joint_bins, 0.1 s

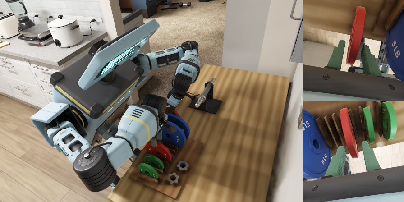R joints 135 24 -90 116 -72 89 -87, 386 -50 166, -9 -1 -100, -1 -100 1, 32. L joints 125 51 -90 129 -68 95 -102, 330 197 120, -34 1 -94, -2 -100 0, 32. Torso joints 328. Base. Camera 770 -560 884, -47 63 -62, 85 51 -13

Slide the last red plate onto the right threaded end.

128 128 128 128 128 128 128 75 127 128 127 129 126 127 128 74 128 128 128 128
